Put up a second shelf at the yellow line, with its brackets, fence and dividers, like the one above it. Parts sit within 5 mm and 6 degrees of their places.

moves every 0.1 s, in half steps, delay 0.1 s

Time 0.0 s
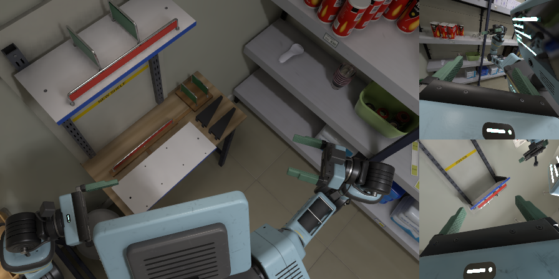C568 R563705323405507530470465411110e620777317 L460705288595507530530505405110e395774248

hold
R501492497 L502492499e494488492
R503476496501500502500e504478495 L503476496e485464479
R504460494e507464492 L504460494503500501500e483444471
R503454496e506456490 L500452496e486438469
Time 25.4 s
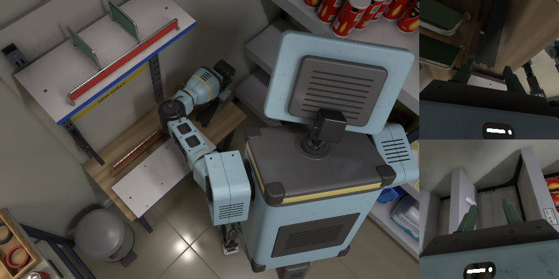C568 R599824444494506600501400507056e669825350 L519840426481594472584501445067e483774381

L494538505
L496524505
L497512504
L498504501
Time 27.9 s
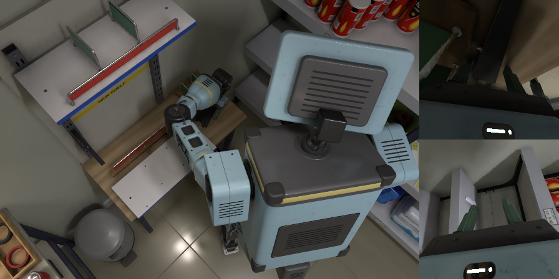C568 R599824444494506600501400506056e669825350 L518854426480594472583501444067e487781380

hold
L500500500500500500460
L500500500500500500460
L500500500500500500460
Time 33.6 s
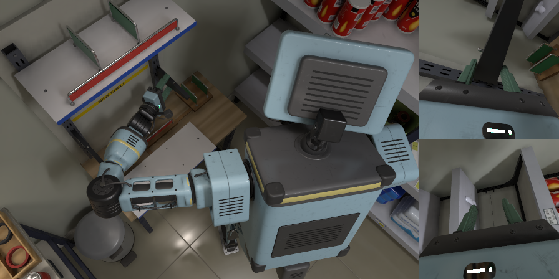C568 R599824444494506600501400506056e669825350 L476779423543505590512599489053e440747303

L496498505
L494500505
L493500508
L491498509
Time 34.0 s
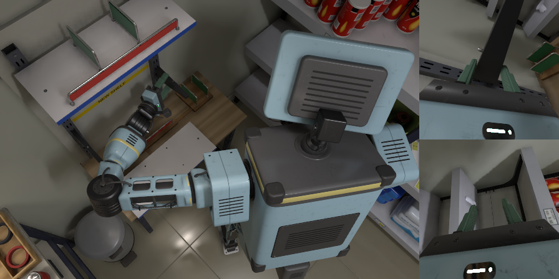C568 R599824444494506600501400506056e669825350 L475779424543505590512599489053e440748303

L490498507
L494502505
L499508503
L498512501
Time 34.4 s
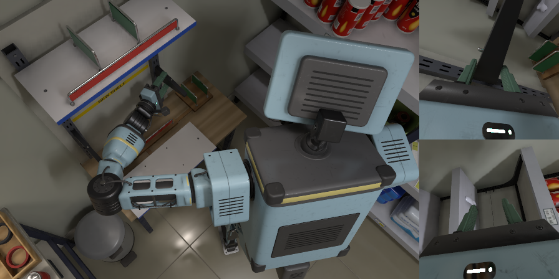C568 R599824444494506600501400506056e669825350 L473779425543505590512599489053e440749305

L498512501
L498512501
L498508501
hold
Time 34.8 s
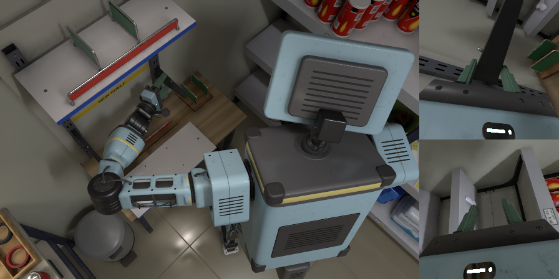C568 R599824444494506600501400506056e669825350 L473781425543504590512599490053e440749305

L498500501500500500500
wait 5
L498500501498498501523
L496502502
hold
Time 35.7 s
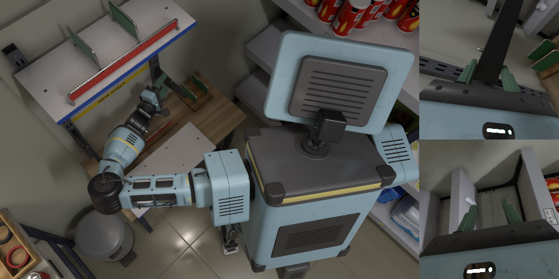C568 R599824444494506600501400506056e669825350 L473781425543505590512599489055e440749305

hold
hold
hold
R495496503498498501500 L495498485
R486490507494496501500 L485498467499500498500
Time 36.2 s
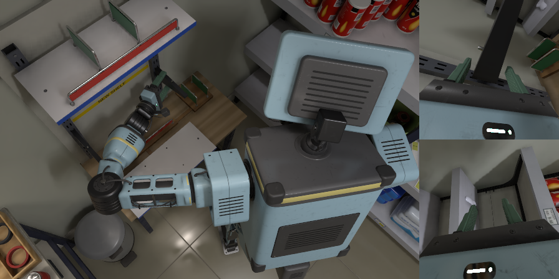C568 R599824444494506600501400506056e669825350 L473782425542505591511599489076e440749305

R471480508487496502500 L479496455
R453472508482496500500 L479498450
R433468500482496496500 L490508458494500496500
R418468488487498491496 L502522468485498492494
